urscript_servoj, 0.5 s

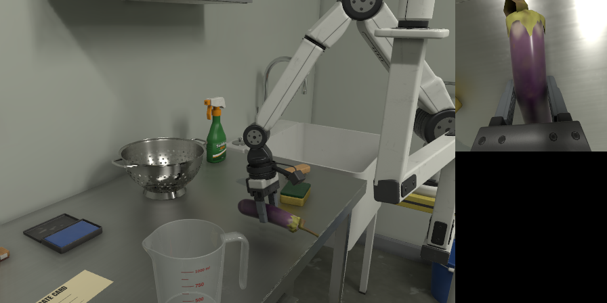R joints -29 33 118 10 40 24, 411 191 940, -21 1 -98, 6 100 0, 38. Camera 32 937 1374, 52 -79 -32, -83 -56 1
servoj([-0.5032, 0.5770, 2.0536, 0.1813, 0.7026, 0.4108])
rq_move(112)

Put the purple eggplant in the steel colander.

servoj([-0.3809, 0.4874, 1.8128, 0.2483, 1.0854, 0.6194])
rq_move(148)
